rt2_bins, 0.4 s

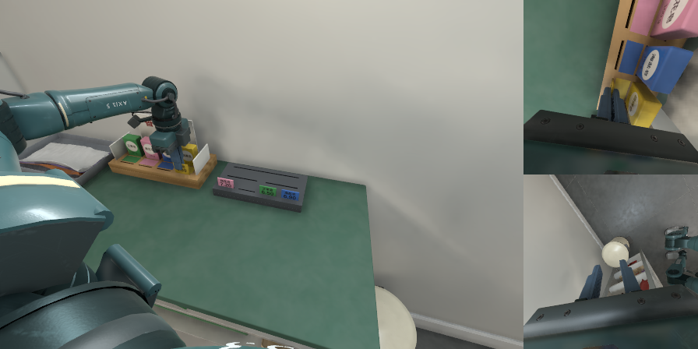R 445 -263 184, 20 -8 -98, -98 3 -20, 32. L 399 558 69, 0 1 -100, 93 36 0, 2. Base. Head 36 40. Camera 98 50 486, 62 45 -64, 59 -81 0

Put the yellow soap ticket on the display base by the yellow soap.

0 128 128 128 128 128 128 180 128 128 125 128 128 128 246 128 128 128 128 128
